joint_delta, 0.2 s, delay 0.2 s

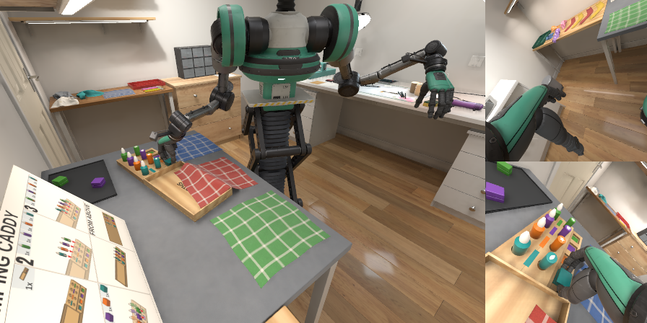R joints -31 -1 37 125 -19 -107 102, 90 -489 30, -1 -1 -100, -77 -64 2, 30, tips 14 24 124, 23 69 125, 6 69 125, -10 43 56, -22 42 51. L joints -26 28 65 121 75 -97 -41, 240 503 221, 0 0 -100, -94 34 0, 96, tips 15 12 123, 21 -106 124, 4 -106 125, -13 -107 122, -28 -104 102. Torso joints 331. Base. Camera 940 -320 512, -84 14 -52, 18 98 -2

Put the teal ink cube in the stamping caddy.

R500500500500500500500507t500497500i500504500m500503500r500499500l500500500 B500500500
